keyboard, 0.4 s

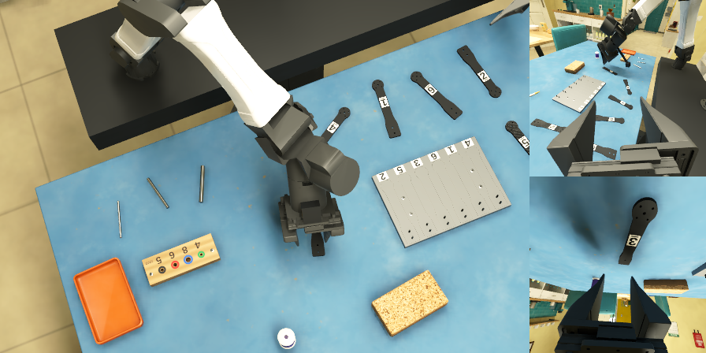R -8 1200 339, 7 75 -66, 99 2 12, 44. L 272 1051 686, -70 33 -63, -71 -19 68, 75. Camera 2045, -7 93 35, 100 7 0

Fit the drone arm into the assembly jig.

R> d2 f3 s3
